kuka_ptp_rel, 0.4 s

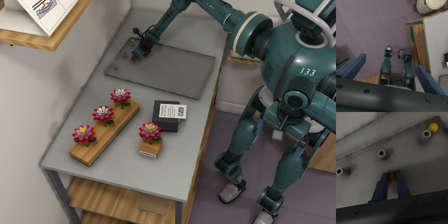R joints 35 102 -96 80 50 -20 -79, 183 -781 23, 14 -55 -82, -97 -26 0, 19. L joints 112 38 -77 104 -66 110 -108, 390 147 400, 0 0 -100, 0 -100 0, 110. Torso joints 423. Base. Camera 997 346 1197, -44 -47 -76, -73 68 0

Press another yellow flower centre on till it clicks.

R: PTP_REL {A1 1.42, A2 6.00, A3 4.71, A4 6.00, A5 6.83, A6 -4.83, A7 -9.04}
R: GRIP(0.0)
L: PTP_REL {A1 0.08, A2 -0.01, A3 0.04, A4 -0.06, A5 0.07, A6 0.07, A7 0.00}
